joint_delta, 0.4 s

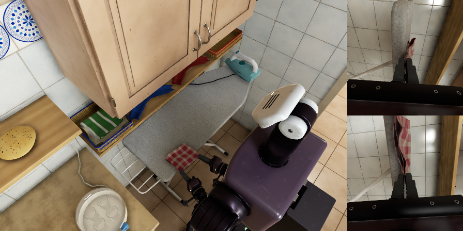R joints -15 22 -60 69 61 22 -52, 355 -135 895, 98 14 -11, 11 1 99, 4. L joints -5 4 -70 51 65 19 -53, 372 1 885, 97 -21 -10, 10 -2 100, 4. Torso joints 945. Base. Camera 41 399 2140, 40 -42 -81, -74 -68 -2

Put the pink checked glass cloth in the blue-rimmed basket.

R513494504491490496500519 L500501499502499497499497 B500500500
